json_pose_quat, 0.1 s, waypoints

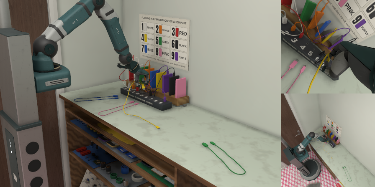R 633 -2 113, 7 -3 -100, 100 2 7, 4, tips 18 33 107, 18 59 108, 7 45 63. Base. Camera -550 -1573 732, 56 76 -32, 80 -60 -1
{"arm": {"position": [0.633, -0.002, 0.113], "rotation": [0.037, 0.701, 0.712, 0.013], "gripper": 0.004, "thumb": [0.018, 0.033, 0.107], "index": [0.018, 0.059, 0.108], "middle": [0.007, 0.045, 0.063]}, "base": [0.000, 0.000, 0.000]}

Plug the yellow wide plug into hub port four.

{"arm": {"position": [0.638, 0.051, 0.115], "rotation": [0.032, 0.700, 0.713, 0.015], "gripper": 0.000, "thumb": [0.019, 0.042, 0.102], "index": [0.020, 0.048, 0.103]}}
